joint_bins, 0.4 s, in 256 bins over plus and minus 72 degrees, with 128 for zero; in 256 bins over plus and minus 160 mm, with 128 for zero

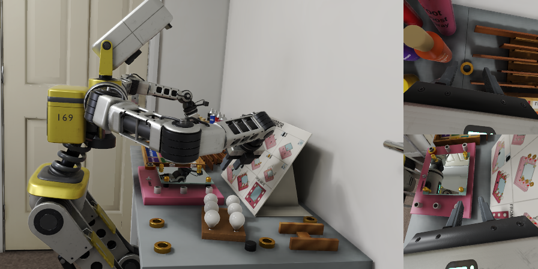R joints 78 57 -75 94 -56 79 -70, 432 -167 121, -18 66 -73, 97 26 0, 35. L joints 110 79 -122 68 -70 54 -24, 493 582 71, 47 -6 -88, -11 -99 1, 57. Torso joints 311. Base. Camera 95 -1303 430, 20 96 -18, 98 -19 8

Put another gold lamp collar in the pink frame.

128 128 128 128 128 128 128 81 120 126 125 128 125 117 139 133 128 128 128 128
